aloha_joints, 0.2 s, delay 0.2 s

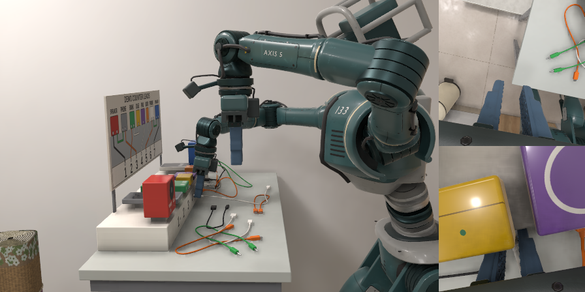R joints 91 44 -94 98 82 -80 54, 519 -199 40, 18 1 -98, 0 -100 0, 16. L joints -24 116 47 111 120 -99 39, 364 330 242, 0 0 -100, 0 -100 0, 22. Torso joints 365. Base. Camera 311 1211 392, 10 -99 -14, -100 -9 -3
[-0.414, 2.029, 0.816, 1.930, 2.093, -1.728, 0.677, 0.20, 1.584, 0.766, -1.638, 1.702, 1.425, -1.399, 0.950, 0.14, 0.365, 0.000, 0.000, 0.000]

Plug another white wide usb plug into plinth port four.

[-0.414, 2.029, 0.816, 1.931, 2.093, -1.728, 0.678, 0.20, 1.583, 0.774, -1.638, 1.717, 1.415, -1.395, 0.957, 0.00, 0.365, 0.000, 0.000, 0.000]
